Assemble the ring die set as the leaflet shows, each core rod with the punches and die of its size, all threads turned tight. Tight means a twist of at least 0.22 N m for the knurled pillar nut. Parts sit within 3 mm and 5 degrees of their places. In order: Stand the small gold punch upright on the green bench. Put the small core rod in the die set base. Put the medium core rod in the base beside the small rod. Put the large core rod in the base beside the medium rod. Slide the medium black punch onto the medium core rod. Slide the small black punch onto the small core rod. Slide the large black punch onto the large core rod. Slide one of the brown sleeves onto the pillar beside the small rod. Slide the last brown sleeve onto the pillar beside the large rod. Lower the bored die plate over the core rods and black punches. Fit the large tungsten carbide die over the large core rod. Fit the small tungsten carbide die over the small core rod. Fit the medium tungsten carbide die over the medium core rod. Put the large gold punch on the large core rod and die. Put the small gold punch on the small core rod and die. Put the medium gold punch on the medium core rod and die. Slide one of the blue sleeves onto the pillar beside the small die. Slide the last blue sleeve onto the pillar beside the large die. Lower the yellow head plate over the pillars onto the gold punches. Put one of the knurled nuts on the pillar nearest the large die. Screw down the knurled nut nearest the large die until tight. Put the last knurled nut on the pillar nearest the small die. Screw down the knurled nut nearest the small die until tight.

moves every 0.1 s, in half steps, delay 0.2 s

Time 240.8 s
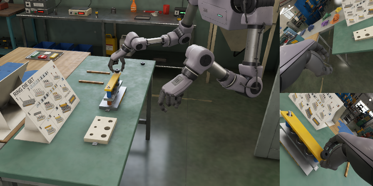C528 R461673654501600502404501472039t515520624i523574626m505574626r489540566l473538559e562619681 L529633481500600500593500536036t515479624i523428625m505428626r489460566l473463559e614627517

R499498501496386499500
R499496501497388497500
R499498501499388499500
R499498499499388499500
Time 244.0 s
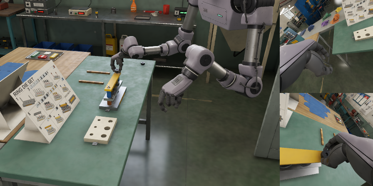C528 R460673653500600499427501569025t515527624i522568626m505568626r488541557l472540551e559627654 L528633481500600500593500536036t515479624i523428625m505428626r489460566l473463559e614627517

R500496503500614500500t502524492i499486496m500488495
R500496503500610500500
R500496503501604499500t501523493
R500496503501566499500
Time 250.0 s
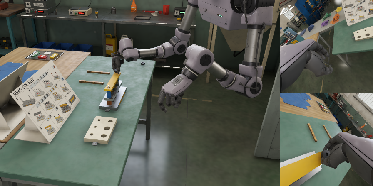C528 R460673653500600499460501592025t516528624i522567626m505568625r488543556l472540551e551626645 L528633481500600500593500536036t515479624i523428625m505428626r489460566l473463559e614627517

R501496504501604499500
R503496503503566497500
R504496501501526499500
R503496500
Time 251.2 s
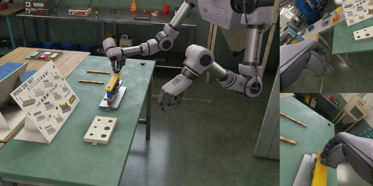C528 R460673654500600500540500592028t516525625i522568625m505569626r488543555l472540551e533619638 L528633481500600500593500536036t515479624i523428625m505428626r489460566l473463559e614627517

R501500499500386500500t500494499i501506500m500506500r500499503l500499502
R503500500499386501500m500504500r500499505l501498505
R503498500499382501500t500496500i500503500r500499505l501498506
R504498499500386503500t500500501r500499505l500499505
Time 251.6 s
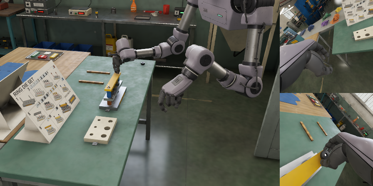C528 R460673654501600500458501591034t515522624i523571625m505572626r488543556l472540551e551626646 L528633481500600500593500536036t515479624i523428625m505428626r489460566l473463559e614627517

R501498499500384503500r500499505l500500504
R501498499499386501500t500501500r500498504
R501496499499384501500r500499503
R501496499499384501500
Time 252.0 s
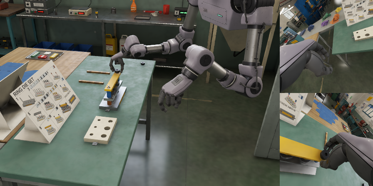C528 R461673654501600501405501532040t515519625i523574625m505574626r489541563l473538558e564626664 L529633481500600500593500536036t515479624i523428625m505428626r489460566l473463559e614627517

R503498500499386501500
R500498500497388500500
R499498501497388500500
R499496501497386500500
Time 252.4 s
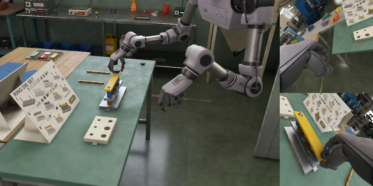C528 R461673654501600502412502453040t515519624i523574625m505574626r489540566l473538559e560616685 L528633481500600500593500536036t515479624i523428625m505428626r489460566l473463559e614627517

R500496500497386500500
R499496499497384500500
R497498497499384499500
R497498497499384499500
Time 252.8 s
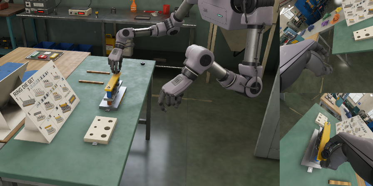C528 R461673655500600502461502408040t515519624i523574625m505574626r489540566l473538559e544610688 L528633481500600500593500536036t515479624i523428625m505428626r489460566l473463559e614627517

R499500496499384499500
R499498496500390497500
R501498496500428497500
R500498497
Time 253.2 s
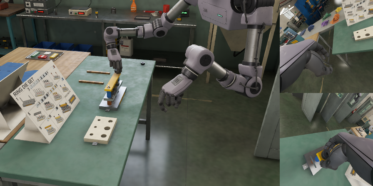C528 R461673655499600500540500408040t515519624i523574625m505574626r489540566l473538559e524608670 L528633481500600500593500536036t515479624i523428625m505428626r489460566l473463559e614627517

hold
hold
hold
hold
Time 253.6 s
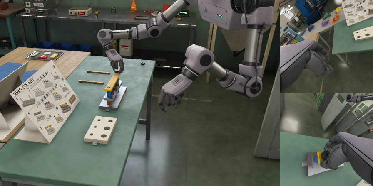C528 R461673655501600499573499432040t515519624i523574625m505574626r489540566l473538559e516605661 L529633481500600500593500536036t515479624i523428625m505428626r489460566l473463559e614627517

R500500500501506501500t500503500i500496500m500496500
R500500500501518501500t500507500i499493500m500492500
R501502501501552501500t500510500i499490500m500490500
R500502500499588501500t500506500i499495500m500494500
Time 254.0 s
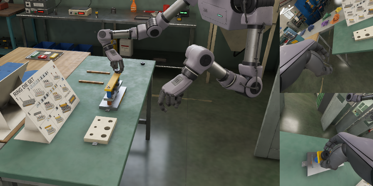C528 R461673654500600500572500431038t515520624i523573625m505574626r489540566l473538559e517605661 L528633481500600500593500536036t515479624i523428625m505428626r489460566l473463559e614627517

R501500501499610501500t500499500i500499500m500498499
R501500501499614501500t502512497i499493498m500492497r500500499l500500499
R501500501497614503500t503524492i499486496m500485494r500500497l500500497
R500500500497614503500t504532488i499482494m500481492
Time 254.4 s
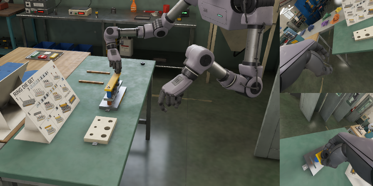C528 R461673654500600501527501404028t514525625i522568626m505569627r489540566l473538559e529609675 L528633481500600500593500536036t515479624i523428625m505428626r489460566l473463559e615627516

R500498500497614503500t504531488r500500497
R500498500499612504500t504530488r500500497l500500498
R500498500499612504500l500500498
R499496499500614503500t503528490m500483493r500500497l500500498
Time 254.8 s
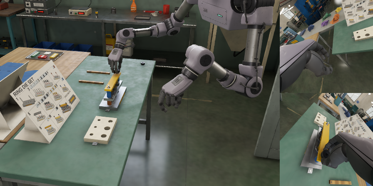C528 R461673654502600501449501414025t515528624i522567625m505568626r489541563l473538557e549611689 L529633481500600500593500536036t515479624i523428625m505428626r489460566l473463559e615627516

R499496499500612503500t503526490i499484495l500501498
R497496500501614504500t503525491i499485495m500484493r500501497l500501498
R499496501503612503500t503523492m500485494r500501497l500501498
R499496501501612501500t503522492i499486496l500501498
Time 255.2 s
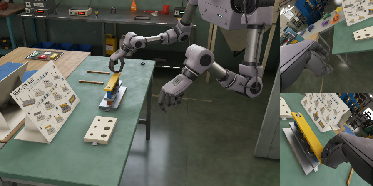C528 R461673654502600499406501466025t514528624i522567625m505568626r489541560l473538554e563619680 L528633481500600500593500536036t515479624i523428625m505428626r489460566l473463559e614627517

R499496501501616501500t503522493m500486494r500501498
R499496501503614500500t502521493l500501499
R499496501503614500500t502522493r500501499
R499496501503612500500
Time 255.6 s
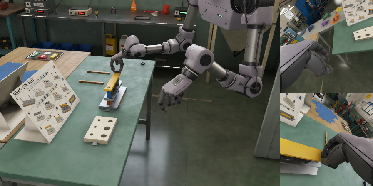C528 R460674653500600498415501553025t515528624i522568625m505568626r488542556l472540552e562627659 L528633481500600500593500536036t515479624i523428625m505428626r489460566l473463559e614627517

R499496501503614500500t502523492
R500496503501612499500
R500498503501610499500
R500498503501604499500t502525491m500486494
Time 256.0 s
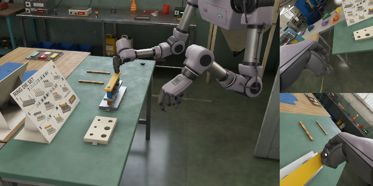C528 R460674654499600499470501596025t515527624i522567625m505568626r488543555l472540551e547625643 L528633481500600500593500536036t515479624i523428625m505428626r489460566l473463559e614627517

R500496503501570499500
R501496501
Rt503526491i499486495m500485494
hold
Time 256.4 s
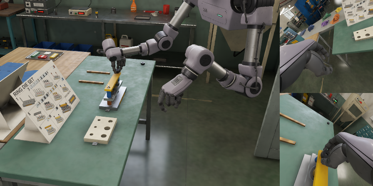C528 R460673654499600500544500590025t515527624i522567625m505568625r488543555l472540551e530617638 L528633481500600500593500536036t515479624i523428625m505428626r489460566l473463559e614627517

Rt502520494i499489497m500489496
R500496500500494500500t501507499i500496500m500496499
R500496500500482500500t500499500i500501500m500501500
R500498500500446500500
R501498499500410500500i500501499m500501499
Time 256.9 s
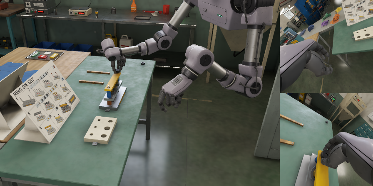C528 R460673654500600500547500588026t515526624i522567626m505568626r488543555l472540551e529617638 L528633481500600500593500536036t515479624i523428625m505428626r489460566l473463559e614627517

R503500497501392499500t499500500i500501500
R504500499501388499500t499498500i500503500m500503500
R501500499500388500500t500495499i501506500m500505500r500499503l500499502
R503500500499384501500t500495500r500499505l501498505
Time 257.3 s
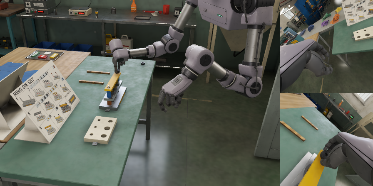C528 R460673654501600500495500600030t515524624i522569625m505569625r488543555l472540551e542624641 L529633481500600500593500536036t515479624i523428625m505428626r489460566l473463559e614627517

R503500500500384503500t500497500i500503500r500499505l501498506
R503500500500384503500r500499506l500499505
R501498499499388501500i500499500r500499505l500500503
R500498500499386501500r500499504l500500502
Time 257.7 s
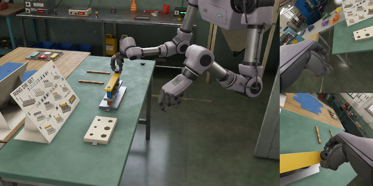C528 R461673654501600500425501566040t514519624i523575625m505574625r488542560l473538556e560627654 L528633481500600500593500536036t515479624i523428625m505428626r489460566l473463559e614627516

R501498501499384501500
R501500501499386501500r500500501
R501498501497386500500r500500501
R500498503499388499500
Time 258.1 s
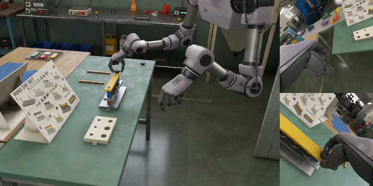C528 R461673654501600501400501492039t514519624i523574625m505574625r489540565l473538559e564622675 L528633481500600500593500536036t515479624i523428625m505428626r489460566l473463559e614627517

R499498501499388499500
R499498501497388500500
R497498500496386499500
R497498500497384497500
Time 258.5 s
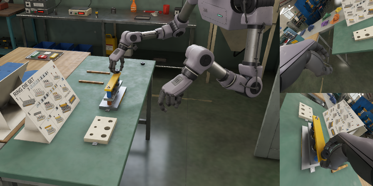C528 R461674654500600502436502423039t514519624i523574625m505574625r489540566l473538559e553612689 L528633481500600500593500536036t515479624i523428625m505428626r489460566l473463559e614627517

R497498497499386499500
R499498499500388497500
R500498500500386497500
R499496496500394497500
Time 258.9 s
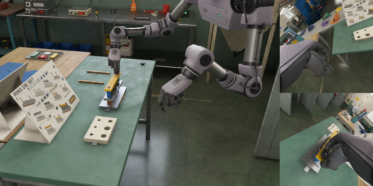C528 R461673655499600501501501400039t514519624i523574625m505574625r489540566l473538559e534609680 L528633481500600500593500536036t515479624i523428625m505428626r489460566l473463559e614627517

R501498496500430497500
hold
R501500501503494497500
hold
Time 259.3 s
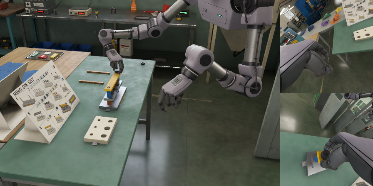C528 R460673654499600499572500430039t514519624i523574625m505574625r489540566l473538559e517606662 L528633481500600500593500536036t515479624i523428625m505428626r489460566l473463559e614627517

hold
R500502500500506500500t501501500i500499500m500498500
R501502501500518500500t501505500i500495500m500495500
R500502503501554501500t500508500i499492500m500492500
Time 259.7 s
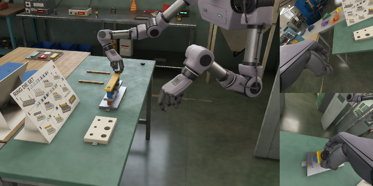C528 R461673654500600500574500432039t514519624i523574625m505574625r489540566l473538559e516605660 L528633481500600500593500536036t515479624i523428625m505428626r489460566l473463559e614627517

R501500501500590503500t500510500m500495500
R504500501499608501500t500503500i500499500m500498500
R503500500499614501500t501504499i500496499m500496498
R499498499497614503500t502516495i499490497m500488495r500500498l500500498
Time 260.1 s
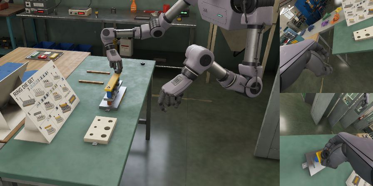C528 R461673654500600501546501411028t514525624i522569626m505569626r489540566l473538559e524608670 L528633481500600500593500536036t515479624i523428625m505428626r489460566l473463559e614627516

R499498499497614503500t503528489i499484495m500482493r500500497
R499498501497612503500t503531487i499483494m500481492l500500497
R499496499499614504500i499482494m500480492r500500497
R497496500500612506500t503530488r500500497l500500498
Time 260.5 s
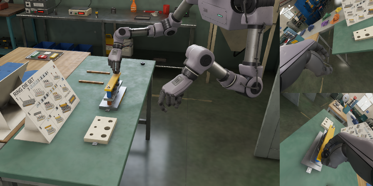C528 R461674654501600501468502405025t515528624i522567625m505569625r489540564l473538558e544610687 L529633481500600500593500536036t515479624i523428625m505428626r489460566l473463559e615627516

R497494500500612506500l500500498
R497494500500612503500r500500497l500500498
R496496501500612503500t503529489i499483495m500481492l500501498
R497494503503612503500t503527489i499484495r500501497l500501498
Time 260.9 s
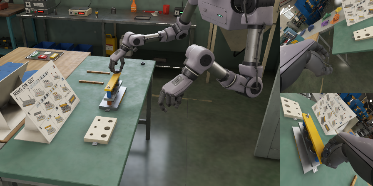C528 R461674654501600500414501449024t515529624i522567625m505569625r489540561l473538555e561617684 L529633481500600500593500536036t515479624i523428625m505428626r489460566l473463559e614627517

R497494503504612501500t502527490m500482493l500501498
R497496503503612500500t502525490i499485495m500483493r500501498l500501498
R499496504501612501500t501525491i499485496r500501499
R499496504503612500500t501524491r500501499l500501499
